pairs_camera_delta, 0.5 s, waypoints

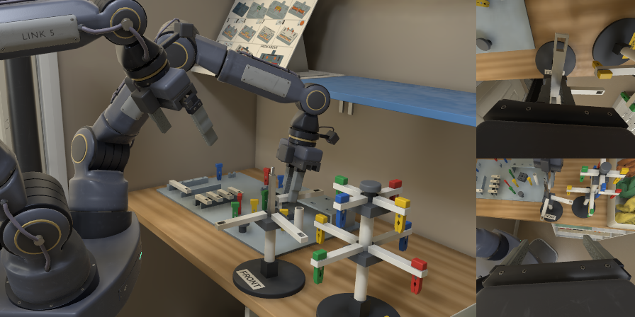R -89 -48 860, 37 70 62, 72 21 -66, 110. L 117 84 1147, -20 96 18, 44 26 -86, 17. Base. Camera 597, 2 -96 -28

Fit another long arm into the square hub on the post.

R: position x=+0 y=+0 z=+0 | L: position x=+0 y=+6 z=+2 rotation rx=+0.1 ry=-0.5 rz=-0.1 grip=-8 | base forward=+0 left=+0 turn_left=+0.0
